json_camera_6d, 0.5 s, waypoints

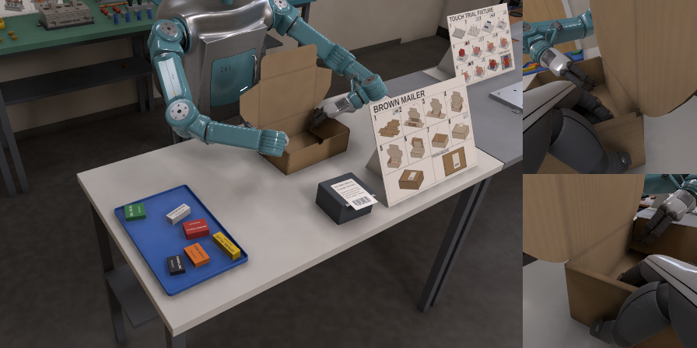R 16 -77 1572, -42 34 84, 73 -42 53, 18, tips 15 29 125, 21 63 125, 4 63 126. L 195 -177 1682, -47 47 75, 74 -27 62, 31, tips 15 -24 124, 21 -68 125, 4 -72 126. Base. Camera 905, 6 -80 -60
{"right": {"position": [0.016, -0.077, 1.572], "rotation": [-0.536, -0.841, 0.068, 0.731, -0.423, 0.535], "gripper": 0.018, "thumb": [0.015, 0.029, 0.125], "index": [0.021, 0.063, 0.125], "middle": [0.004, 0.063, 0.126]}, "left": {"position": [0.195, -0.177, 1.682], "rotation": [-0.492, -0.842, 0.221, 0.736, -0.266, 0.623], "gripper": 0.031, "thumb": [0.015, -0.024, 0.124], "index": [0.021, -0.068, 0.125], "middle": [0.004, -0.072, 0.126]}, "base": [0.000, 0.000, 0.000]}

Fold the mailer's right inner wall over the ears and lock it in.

{"right": {"position": [0.017, -0.073, 1.577], "rotation": [-0.524, -0.850, 0.054, 0.743, -0.425, 0.517], "gripper": 0.003, "thumb": [0.012, 0.049, 0.118], "index": [0.021, 0.062, 0.126], "middle": [0.004, 0.063, 0.125]}, "left": {"position": [0.191, -0.174, 1.695], "rotation": [-0.453, -0.884, 0.112, 0.744, -0.306, 0.594], "gripper": 0.004, "thumb": [0.017, -0.043, 0.119], "index": [0.020, -0.057, 0.123], "middle": [0.004, -0.065, 0.124]}, "base": [0.000, 0.000, 0.000]}
